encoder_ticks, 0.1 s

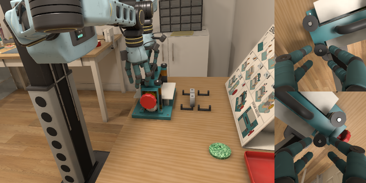R joints 107 40 -109 127 -85 76 -45, 352 -101 944, 0 0 -100, 63 -78 0, 34, tips 18 -25 131, 19 26 131, -19 25 131, -19 -25 131. L joints 86 40 -89 126 -94 90 -24, 351 87 944, 0 0 -100, -34 -94 0, 34, tips 19 25 131, 19 -25 131, -19 -25 131, -19 25 131. Torso joints 692. Base. Camera 546 -757 1257, -26 85 -46, 96 24 -10
3260,2501,808,3489,1085,2914,1536,34,18,-25,131,19,26,131,-19,25,131,-19,-25,131,3027,2498,1033,3479,982,3077,1778,34,19,25,131,19,-25,131,-19,-25,131,-19,25,131,692,0,0,2048

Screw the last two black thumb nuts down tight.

3242,2514,821,3470,1077,2928,1055,34,18,-25,131,19,26,131,-19,25,131,-19,-24,131,3015,2469,1045,3463,979,3087,2246,34,19,25,131,19,-25,131,-19,-25,131,-19,25,131,692,0,0,2048
